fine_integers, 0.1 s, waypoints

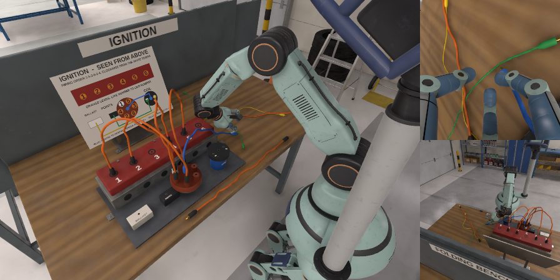R 438 -150 923, -18 -66 -73, 19 70 -69, 25, tips 0 -30 147, 14 8 147, -13 8 146. Base. Camera 31 580 1621, 43 -58 -69, -80 -60 1
43755,-14992,92308,-3702,-28053,11197,2471,0,-2985,14650,1357,780,14685,-1340,793,14646,0,0,0

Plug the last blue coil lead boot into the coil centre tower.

43754,-14951,92053,-3719,-28263,10719,2899,0,-2950,14684,1904,1125,14687,-1878,1088,14641,-16,7,0
